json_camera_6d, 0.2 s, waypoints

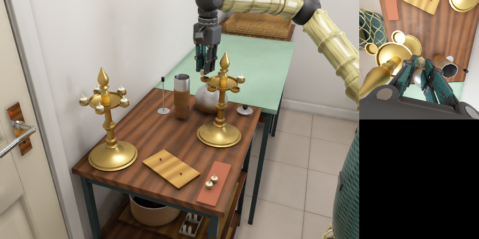R 90 -186 1146, 0 85 53, -75 -36 56, 21. Camera 727, 0 -85 -53
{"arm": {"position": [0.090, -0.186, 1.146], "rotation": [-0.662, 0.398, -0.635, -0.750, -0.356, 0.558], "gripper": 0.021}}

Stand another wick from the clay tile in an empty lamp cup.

{"arm": {"position": [0.097, -0.181, 1.153], "rotation": [-0.662, 0.403, -0.631, -0.749, -0.356, 0.559], "gripper": 0.019}}
